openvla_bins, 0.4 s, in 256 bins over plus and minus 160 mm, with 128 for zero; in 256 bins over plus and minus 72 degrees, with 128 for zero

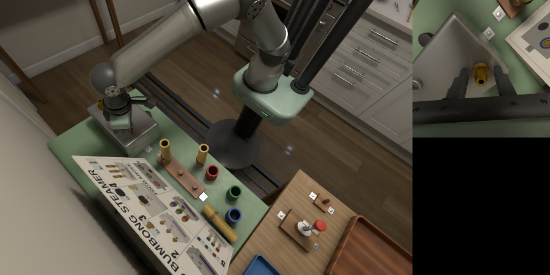R -252 -25 675, -11 48 87, 15 87 -46, 43. Camera 713, 11 -48 -87

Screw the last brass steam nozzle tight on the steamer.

128 129 129 138 87 53 99
